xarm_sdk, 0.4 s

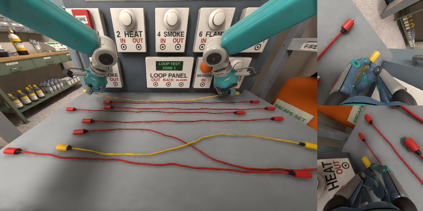R 585 -312 52, 21 -63 -75, 8 78 -63, 0, tips 0 24 79, 9 0 125, 0 -5 96, -7 0 124. L 598 297 52, 27 60 -75, -6 79 61, 0, tips 0 -24 80, 9 0 124, 0 5 96, -7 0 125. Base. Head 0 32. Camera 166 0 245, 85 0 -53, 0 -100 0
right.set_servo_cartesian([585.3, -312.1, 52.3, -140.2, 12.2, -175.9])
right.set_gripper_position(0)
right.move_thumb(0.0, 23.7, 79.5)
right.move_index(8.6, 0.0, 125.0)
right.move_middle(0.0, -5.4, 96.0)
right.move_ring(-7.2, 0.0, 124.4)
left.set_servo_cartesian([598.5, 297.1, 52.3, 140.8, 14.5, 172.9])
left.set_gripper_position(0)
left.move_thumb(0.0, -23.7, 79.5)
left.move_index(8.9, 0.0, 123.8)
left.move_middle(0.0, 5.3, 96.2)
left.move_ring(-6.8, 0.0, 125.2)
base.move(0.0, 0.0, 0.0)
head.move(0.0, 31.9)

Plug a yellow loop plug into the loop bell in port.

right.set_servo_cartesian([584.2, -311.2, 53.6, -140.2, 12.1, -176.0])
right.move_thumb(0.0, 23.2, 83.7)
right.move_index(1.8, 0.0, 121.7)
right.move_middle(0.0, -11.3, 86.6)
right.move_ring(2.0, 0.0, 119.4)
left.set_servo_cartesian([597.4, 297.6, 52.6, 140.8, 14.4, 173.1])
left.move_thumb(0.0, -23.7, 84.5)
left.move_index(0.3, 0.0, 119.9)
left.move_middle(0.0, 11.0, 86.1)
left.move_ring(0.9, 0.0, 121.3)
base.move(-0.2, 0.0, 0.0)
